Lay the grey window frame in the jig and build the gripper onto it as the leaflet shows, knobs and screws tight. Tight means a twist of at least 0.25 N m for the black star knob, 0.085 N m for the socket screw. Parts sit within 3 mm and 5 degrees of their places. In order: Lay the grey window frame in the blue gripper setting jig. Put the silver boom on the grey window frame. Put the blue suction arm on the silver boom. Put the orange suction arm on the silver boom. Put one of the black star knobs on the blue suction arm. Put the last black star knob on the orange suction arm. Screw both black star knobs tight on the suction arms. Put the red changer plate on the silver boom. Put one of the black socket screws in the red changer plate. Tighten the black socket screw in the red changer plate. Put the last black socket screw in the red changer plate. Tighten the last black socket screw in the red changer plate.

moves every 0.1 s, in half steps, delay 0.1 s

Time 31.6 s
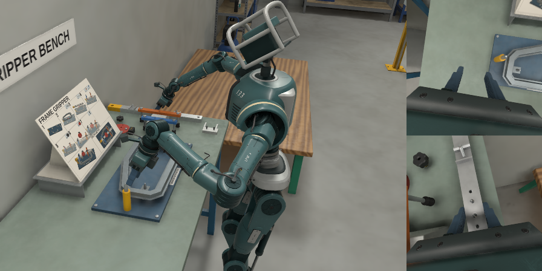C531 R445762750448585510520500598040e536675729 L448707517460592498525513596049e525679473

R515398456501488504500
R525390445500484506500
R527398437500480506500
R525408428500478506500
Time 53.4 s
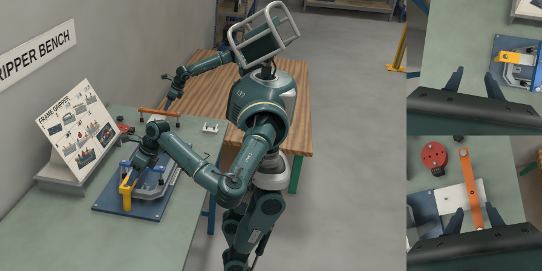C531 R462741719462592508522500598051e552666734 L448707517460592498525513596049e525679473

R491530502
R494528500e482496499
R496522501
R498514501
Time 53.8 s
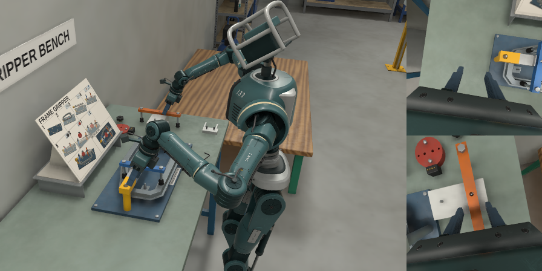C531 R461747719462592508522500598051e548666733 L448707517460592498525513596049e526679473

R500508500
hold
hold
R500500500500500500460
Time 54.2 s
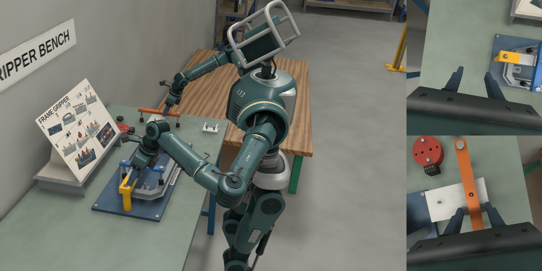C531 R461748719462592508522500598051e548666733 L448707517460592498525513596049e526679473

R500500500500500500460
R500500500500500500460
R500500500500500500463
hold
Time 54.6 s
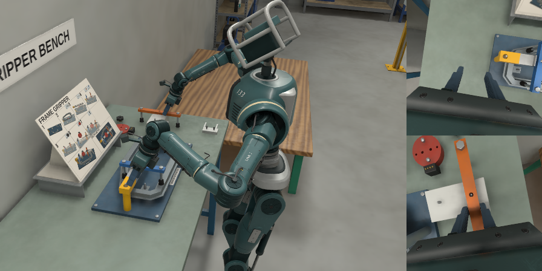C531 R461748719462592508522500598025e548666733 L448707517460592498525513596049e526679473

hold
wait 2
R500492500
R500480500
R497460495
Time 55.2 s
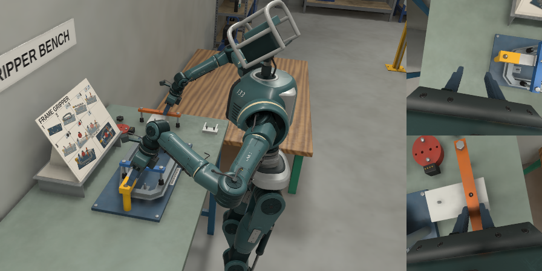C531 R461746719462592508522500598025e548666733 L448707517460592498525513596049e526679473

R498446485
R501442461
R504448438
R505458418
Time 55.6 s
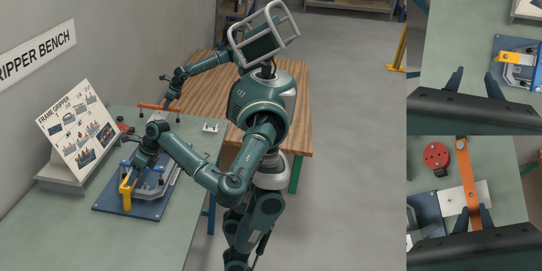C531 R461736714462592508522500598025e550665733 L448707517460592498525513596049e526679473

R503464405e467486492 Le501500498
R504468401e455482489
R504468401e450478485
R507472398
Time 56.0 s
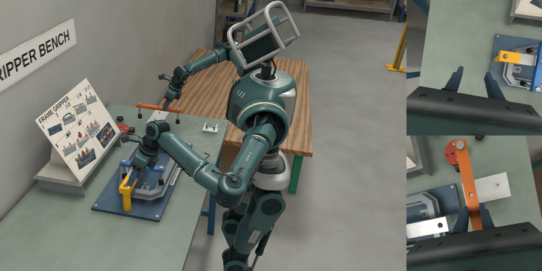C531 R462729693462592509522500598025e540661731 L448707517460592498525513596049e526678473

R505474397
R505478397
R505482397
R506484395e420476447
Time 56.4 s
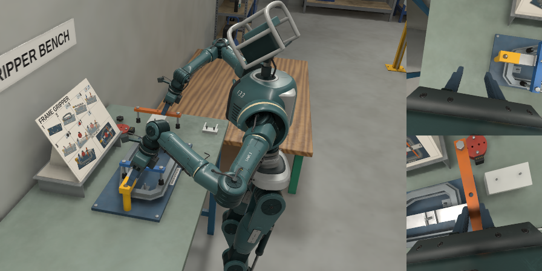C531 R463724670462592509522500598025e524657724 L448707517460592498525513596049e526679473

R506486395e420474439
R505488399
R506494410
R504502430
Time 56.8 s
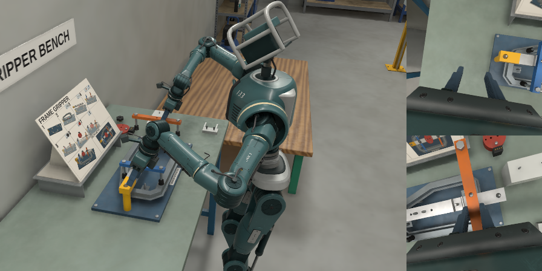C531 R464721645462592509522500598025e507653710 L448707516460592498525513596049e525679473

R503510455
R502512480
R500510494
hold
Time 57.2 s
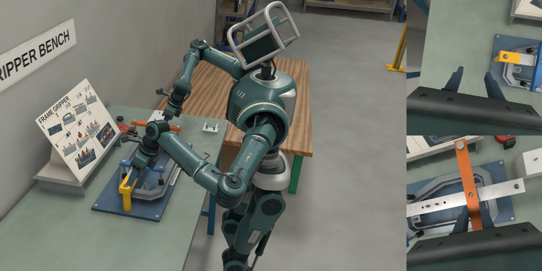C531 R464724639462592508522500598025e503654705 L448707517460592498525513596049e525679473

hold
hold
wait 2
R500500500501500502500
R500504500
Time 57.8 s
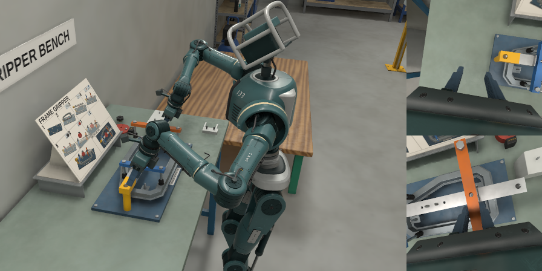C531 R464724639462592508522500598025e502655705 L448707517460592498525513596049e526679473

R502510501
R502512501
R500516500
R500520500
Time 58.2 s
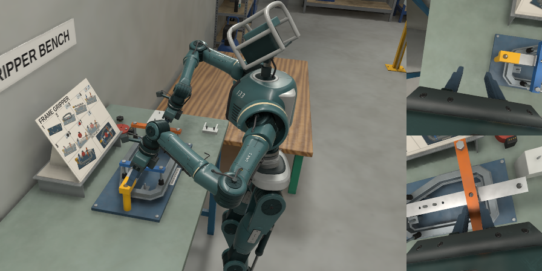C531 R464727639461592509522500598025e502656705 L448707517460592498525513596049e526679473

R500522500e495506494
R500522500
R500518500
R502514501
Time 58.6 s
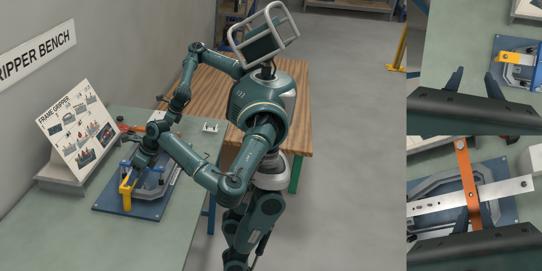C531 R464732639461592509522500598025e501658704 L448707517460592498525513596049e526679473

R500508500
R500504500
hold
hold
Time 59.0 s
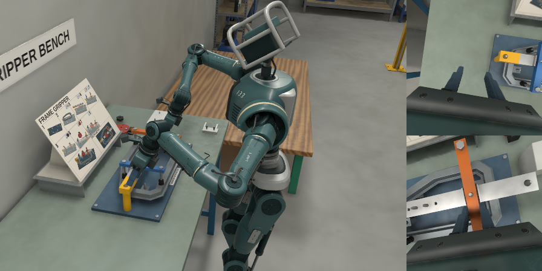C531 R464734640461592509522500598025e501659704 L448707517460592498525513596049e526679473

hold
R500500500500500500520
hold
hold
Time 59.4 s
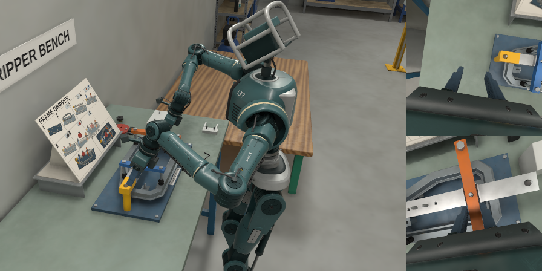C531 R464734639461592508522500598038e501659704 L448707516460592498525513596049e526679473

hold
hold
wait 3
R500492500
R500482500
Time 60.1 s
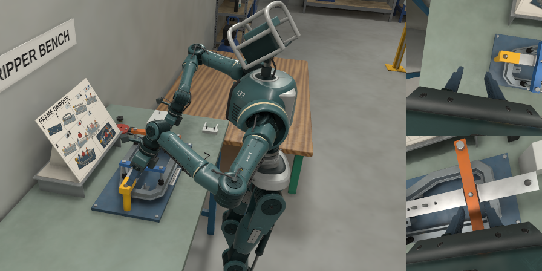C531 R464733640461592509522500598045e501659704 L448707517460592498525513596049e526679473

R500464500
R500446500
R500430500e511460505
R499418498e513456506
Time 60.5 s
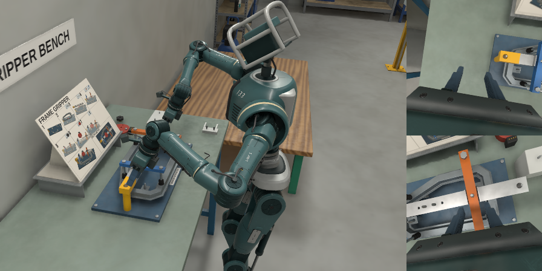C531 R464720639461592508522500598045e503653705 L448707517460592498525513596049e526678473

R500410500e516452503
R500406500
R500404500
R500406500
